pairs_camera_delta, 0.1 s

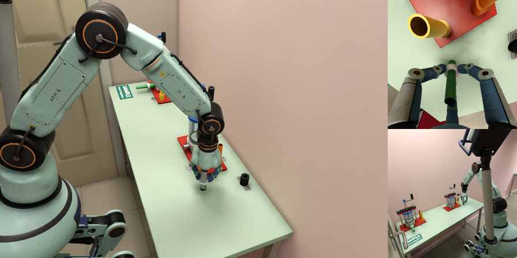R 34 169 933, -5 79 62, 78 41 -47, 23, tips 0 -21 146, 17 10 146, -16 8 146. Base. Camera 741, 3 -80 -60

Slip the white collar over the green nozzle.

position x=+0 y=+0 z=+0 grip=-3 thumb thumb_x=+0 thumb_y=-1 thumb_z=+0 index index_x=+1 index_y=+0 index_z=+0 middle middle_x=+0 middle_y=+0 middle_z=+0
